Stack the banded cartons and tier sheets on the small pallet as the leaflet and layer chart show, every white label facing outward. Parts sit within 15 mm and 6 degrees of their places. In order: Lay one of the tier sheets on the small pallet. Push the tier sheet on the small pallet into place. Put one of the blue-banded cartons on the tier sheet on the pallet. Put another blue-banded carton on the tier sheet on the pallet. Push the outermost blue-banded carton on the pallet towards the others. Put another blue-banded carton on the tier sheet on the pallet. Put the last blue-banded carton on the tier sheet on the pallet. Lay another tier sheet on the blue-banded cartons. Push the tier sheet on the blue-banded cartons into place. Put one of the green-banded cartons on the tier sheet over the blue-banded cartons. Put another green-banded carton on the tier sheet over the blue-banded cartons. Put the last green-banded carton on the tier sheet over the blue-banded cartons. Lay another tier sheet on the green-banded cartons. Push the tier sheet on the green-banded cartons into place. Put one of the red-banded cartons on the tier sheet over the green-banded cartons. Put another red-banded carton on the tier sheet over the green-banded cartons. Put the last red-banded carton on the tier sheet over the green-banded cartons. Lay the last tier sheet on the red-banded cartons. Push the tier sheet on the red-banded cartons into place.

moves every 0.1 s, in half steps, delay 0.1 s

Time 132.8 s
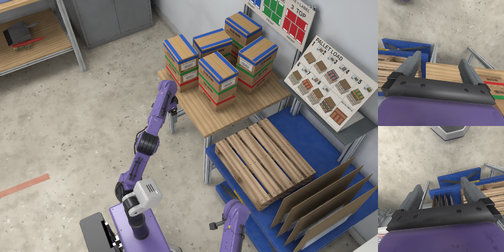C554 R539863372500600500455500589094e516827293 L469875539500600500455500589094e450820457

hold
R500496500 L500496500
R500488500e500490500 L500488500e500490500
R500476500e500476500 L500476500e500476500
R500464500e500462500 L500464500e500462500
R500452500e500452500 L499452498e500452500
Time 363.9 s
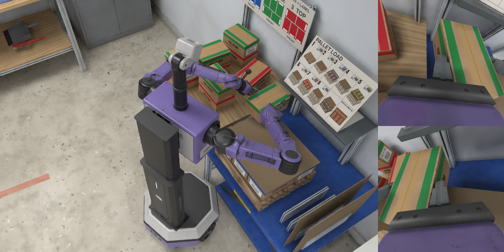C554 R618884554541558571576522438000e601829434 L597884585580558513530478407000e474848609

L506492474498506496500
R491494504
hold
hold
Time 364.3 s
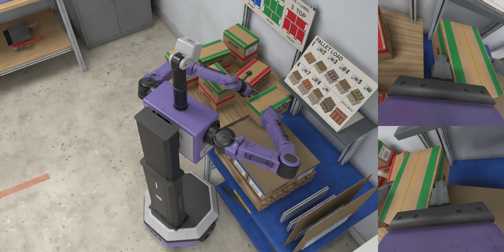C554 R618884552541558570575522438000e600830432 L597884584580558512530478407000e475848609

R490492508504496500500
B499500499
B498500497
B496500493
B494500490
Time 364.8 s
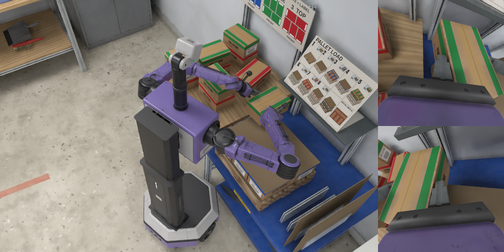C554 R618884551541558571575522438000e599830431 L597884583581558511529478407000e475848608

B492500488
B491500487
L503492486 B491500485
B490500484
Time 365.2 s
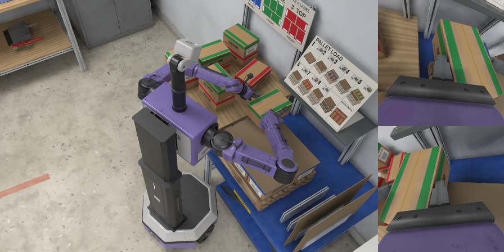C554 R618884544544558569573522435000e594830424 L598884576581558509526478406000e477848606

B489500483
B489500483
B490500483
B490500484
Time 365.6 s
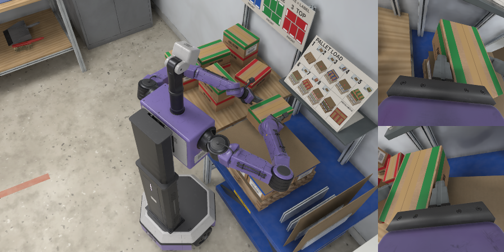C554 R617884534547558567570522432000e588830415 L599884567581558505521478405000e480848603

B491500485
B492500487
B493500489
B494500491
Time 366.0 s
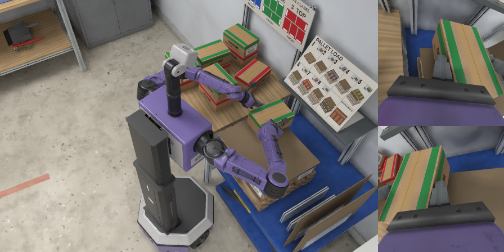C554 R616884526549558565567522429000e583830410 L599884560581558502518478404000e482848600

B496500494
hold
B499500498
B498500497
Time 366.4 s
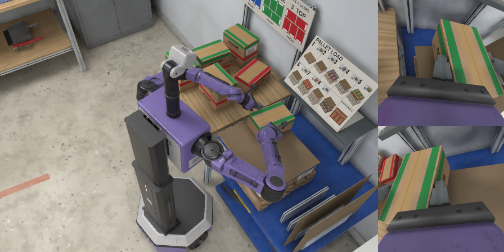C554 R616884522551558564566522428000e581830406 L599884556581558500516478404000e482848599

B497500494
B495500491
B493500489
B491500487
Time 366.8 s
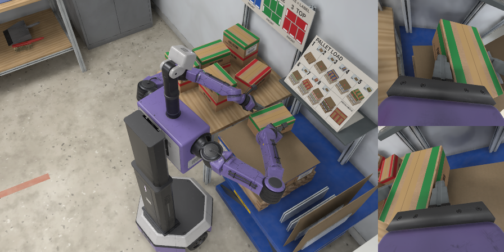C554 R615884519552558563564522427000e577830402 L600884553581558499514478403000e483848597

B491500485
B490500484
B490500483
B489500483
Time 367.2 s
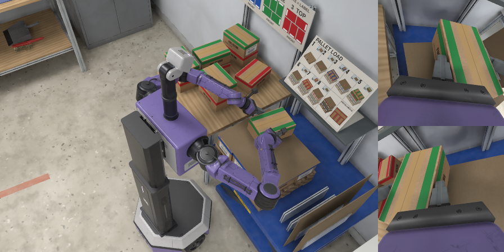C554 R614884511554558561562522425000e573830397 L599884546581558496511478403000e485848595

B489500483
B489500484
B491500484
B492500486
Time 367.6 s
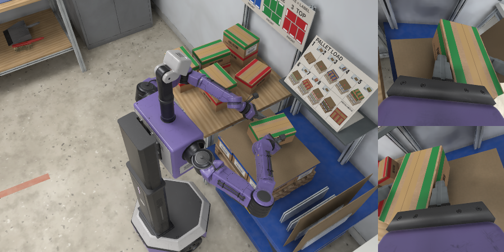C554 R611884500557558558558522421000e563830388 L599884536581558491505478403000e487848590

B493500488
B494500491
B496500493
B497500496
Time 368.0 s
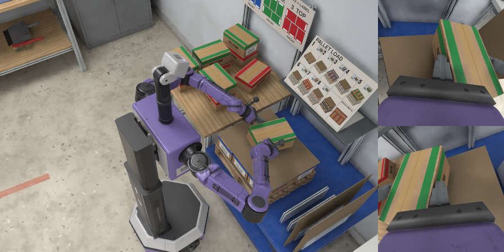C554 R610884494559558557555522420000e559830383 L598884530581558489502478402000e488848588

hold
B497500496
B495500492
B492500487
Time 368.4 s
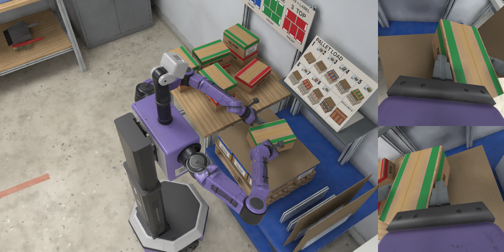C554 R609884492560558556554522419000e556830382 L598885528580558488501478402000e489848587

B491500486
B491500485
B493500488
R494494511 B495500491
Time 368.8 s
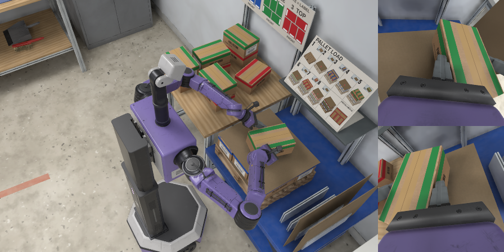C554 R607884485561558554551522417000e551830377 L597884521580558485498478402000e490848585

hold
hold
hold
R503492507502494499500 L508492482
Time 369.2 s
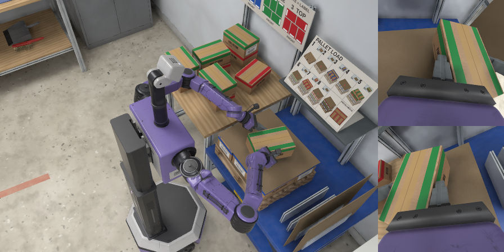C554 R606884481562558553550522416000e548830375 L597884518580558484496478402000e490848583

R516490502504490500500 L516490476497502497500
R540486492504482500500 L534484462494498496500
R560484484507474501500 L549482451493494494500
R572482481509470501500 L558480446491492495500
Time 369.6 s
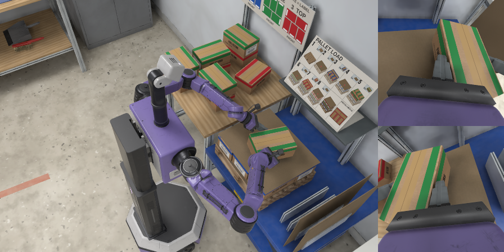C554 R610884480559558556554523419000e547830374 L600884516580558485498477403000e494848579

R574480480509472501500 L558480446493494494500
R572478481509474501500 L556478446493494494500
R571476483508474499500 L556478448493494494500
R574476484509474501500 L557478450493494494500
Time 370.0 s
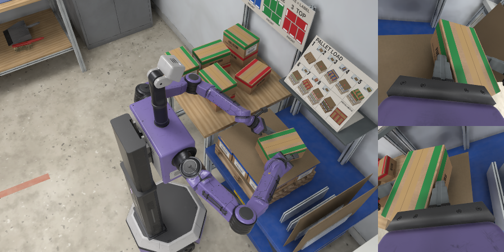C554 R623882475549557565565526428000e547829374 L610882510582556488504474403000e501848569

R576476484510474498500 L561478449493494494500
R577478487509476501500 L565478453494494496500
R576478496508476499500 L568480461494494496500
R564480508508482499500 L558482474494496496500
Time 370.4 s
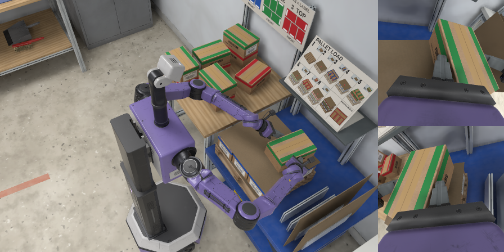C554 R637880470540556573573529438000e553828379 L620880504583555491508472404000e506847556

R544484518506486500500 L543486484
R522488521e519518525 L524488490e507494471
R504490520 Le504500483
L502490488498502496500
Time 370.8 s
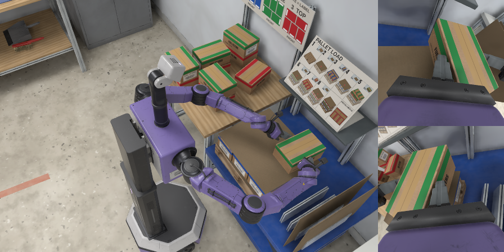C554 R645879470535554576577530443000e557830384 L627880503584554492510470405000e508846550

hold
L500492485
hold
R490496513 L500494485
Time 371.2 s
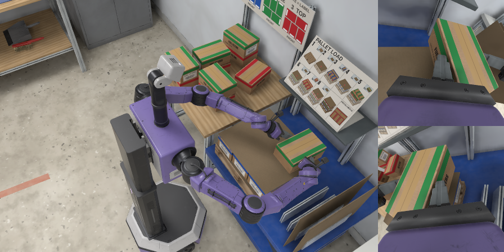C554 R646879470535554576577530443000e557831384 L627879503584554493511470405000e508846549

R488504514 L498504484
R488518512504494498500 L496516480497502497500
R488534512 L494534481497500497500
R489544511 L496542480
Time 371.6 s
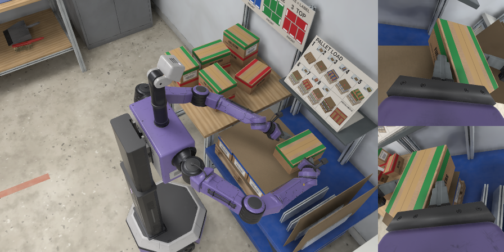C554 R645882470535554577577530444000e557832385 L627883503584554493512470405000e508848549

R490544513503494501500 L497544482
R490540513 L498538484
R489532515 L498530486
R489526515 L498524486
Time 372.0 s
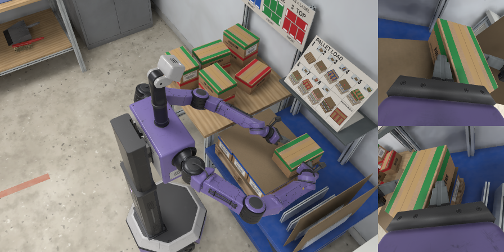C554 R645890470534554577578530445000e558835386 L627891502584554494513470405000e507851547

R489516515 L499514487
R489510515 L501506487
L501502487
hold
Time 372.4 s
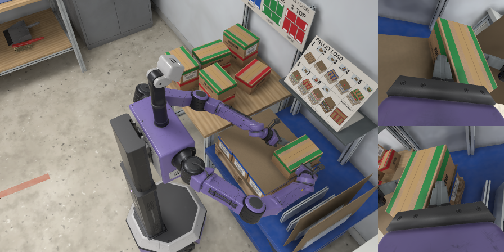C554 R645892470535553577578530445000e558836386 L626893502584553494512470405000e507853546

R492502516
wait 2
R497502508 L497500497
R502500499 L492498506
R503492497 L490490506
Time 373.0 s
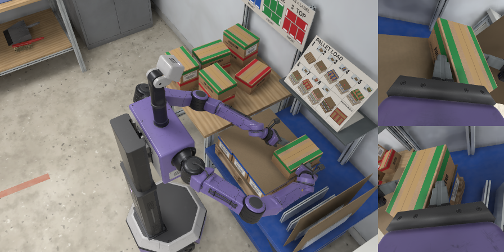C554 R645892469534553578578530445000e558836387 L626893503584553493512469405000e507853547

R503480497 L490478508
R505454496 L493452509500500500500
R504430494 L493432509
R499412498500498500500 L489412509501498502500
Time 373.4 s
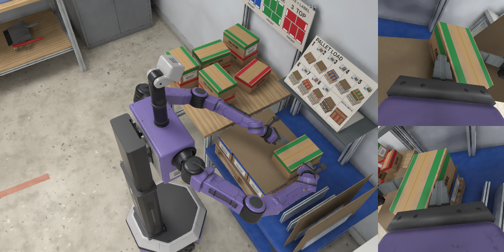C554 R646888469533553578578531446000e558835386 L625889504584553493511469406000e506852550

R492406508498496501500 L480406515501494502500
R481418527496490500500 L461418527500484504500
R468438552494484500500 L439438541500474504500e487470557
R453466580492478501500 L417466556499464507500e478474568
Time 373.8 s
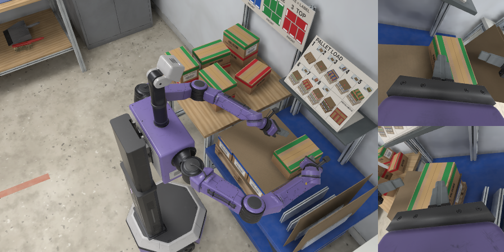C554 R644873472529555578581530449000e557829385 L619873507584554499518469407000e506843559

R443486597489474500500 L403486564499458509500
R437496609487472499500 L395500570500454511500
R434500612487470499500 L390502570498452512500
R430500614487470499500 L390504570498450512500
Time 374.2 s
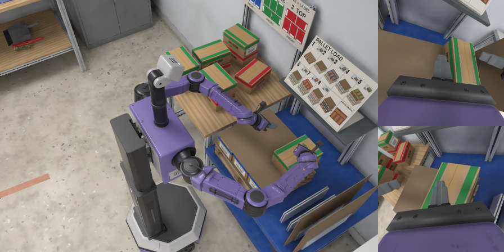C554 R634871489517560578588527460000e562827392 L603871518579558518541470414000e502839570

R430502614488470496500 L392504569498448512500
R427502617488470496500 L394504568498448512500
R427502617489470494500 L393504566496450512500
R426500618489470494500 L395504565496450512500
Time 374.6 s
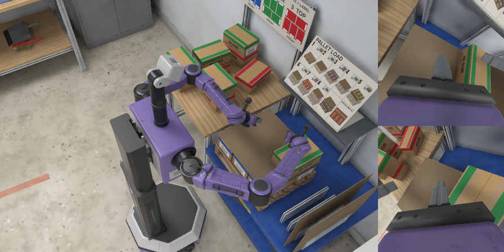C554 R622872509505565576594523474000e567824403 L585872529568563538565472430000e499832577

R424500618488470492500 L398504566496450510500
R422500619488470492500 L399504564496448510500
R422502619488468492500 L401504563494450511500
R421502617490470491500 L404504562494450511500
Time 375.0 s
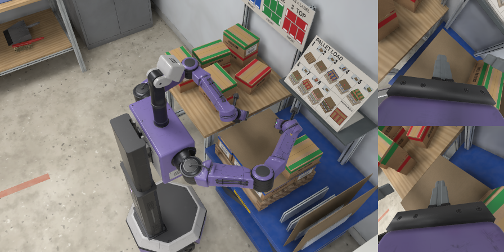C554 R610872528495571571598517490000e570822418 L568872540552568552583474451000e495826581

R421502617492470490500 L408504560493452509500
R422500619492472490500 L413502556493452509500
R422500619492472490500 L416502554493454509500
R423502621494474490500 L422502552494456507500
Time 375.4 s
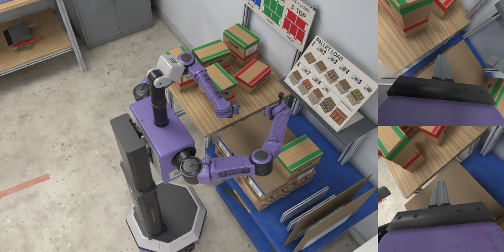C554 R597872548487575565599512506000e570820437 L554872549533572561594477476000e490821586

R424504618494474490500 L428504550494458507500
R430502612496476491500 L436502544494462507500
R439502597496480491500 L444502538494468507500
R453500574500486494500 L458502528495476504500
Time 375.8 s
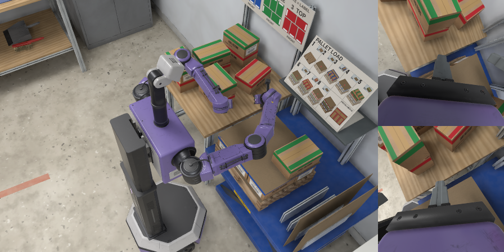C554 R585873567481578560598508520000e565821456 L543873557517575563598480498000e486819590

R468500548500490494500 L472502520497484503500
R485500526 L485500511
L494500502500496500500
R499500503500500500500
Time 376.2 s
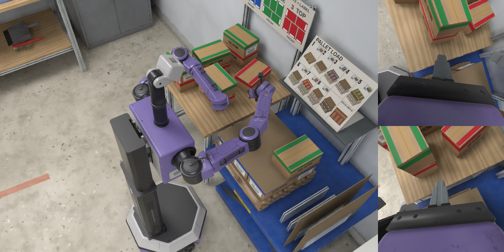C554 R581873574481579559597505525000e562822463 L539873560512576563598481505000e483819592

L500500500
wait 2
B499500504
R500500500 B495500516
B490500534
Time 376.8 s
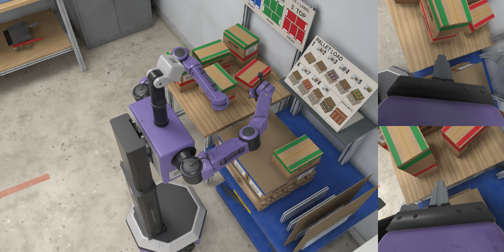C554 R580873574480578559597505525000e562822464 L538873560511576564598481505000e481819592

R494498502 L494498502500498500500 B484499551
R491498504 B481499564
R493498503 L493498503 B479499570
B479499569
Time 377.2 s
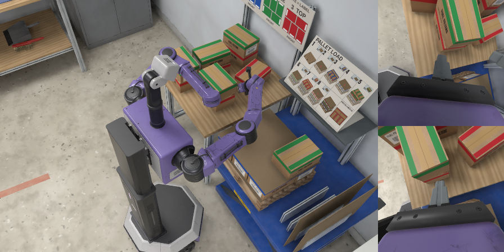C554 R562873587473578556593506537000e558822474 L522873567503576565596481518000e463819592

B481499564
B484499554
L502500499 B488499539
B494500520
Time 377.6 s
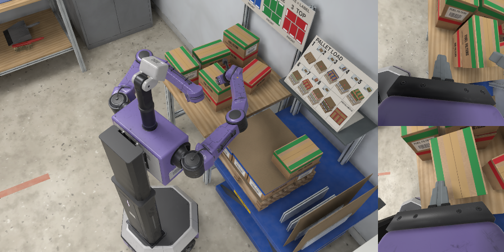C554 R530873601463579549584505554000e548822491 L495873574490576564591481537000e431819586

R506500498 L506500498 B504500505
B518500499
B533500500
B547500503
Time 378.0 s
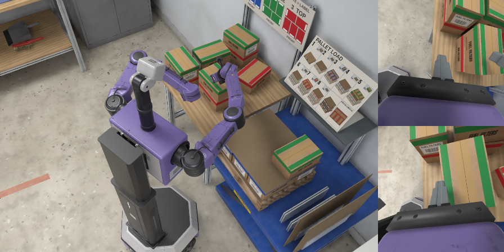C554 R530872604462578549583505556000e552822496 L495872577489576564590480539000e434819590

B556500503
B561500503
B560500503
B554500503
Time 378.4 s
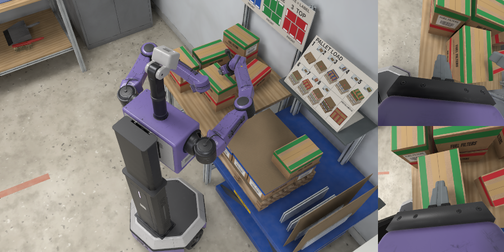C554 R544873623462579549582505556000e567822515 L510873595488576564590481539000e448819608

B543500503
L497498497 B529500502
hold
hold
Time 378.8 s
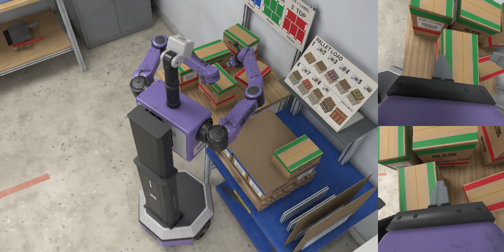C554 R554873636461579548582506557000e575822526 L519873608488577563590481540000e456819618

hold
hold
hold
R503504503
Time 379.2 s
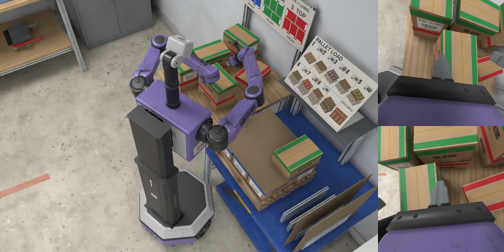C554 R553872635461578548582505557000e575822525 L518873607488576564590481540000e456819618

hold
hold
hold
hold
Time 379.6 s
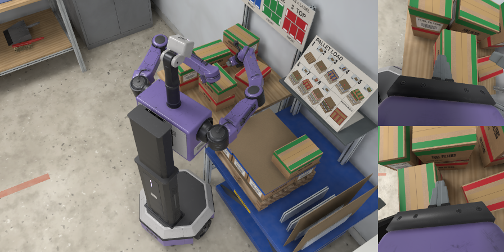C554 R553873635461578548582505557000e575822525 L519873607488576564590481540000e456819618

hold
R500510500 L500510500
R500524500 L500522500
R501548502 L501546502
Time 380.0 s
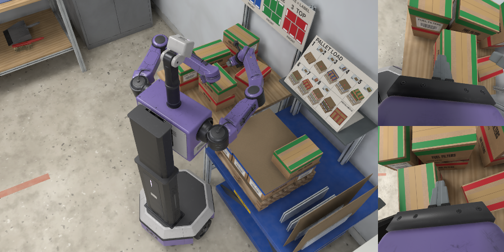C554 R554873635461578548582505557000e575823525 L519874607488576563590481540000e456820618

R500568504 L502566506
R496576502 L505576507
R495572498 L507572506
R493552494 L508550503
